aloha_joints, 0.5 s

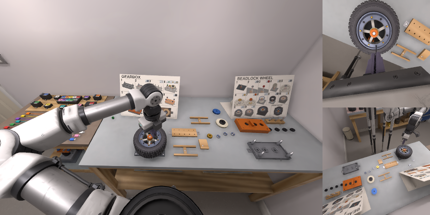R joints -75 102 80 134 74 89 -97, 576 36 171, 0 0 -100, 61 -79 0, 2. Torso joints 688. Base. Head 0 42. Camera 254 0 627, 74 0 -67, 0 -100 0
[-1.309, 1.786, 1.389, 2.330, 1.290, 1.552, -1.694, 0.02, 0.688, 0.000, 0.000, 0.000, 0.001, 0.731]

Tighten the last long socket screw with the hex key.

[-1.326, 1.882, 1.421, 2.329, 1.243, 1.463, -2.419, 0.00, 0.688, 0.000, 0.000, 0.000, 0.001, 0.731]
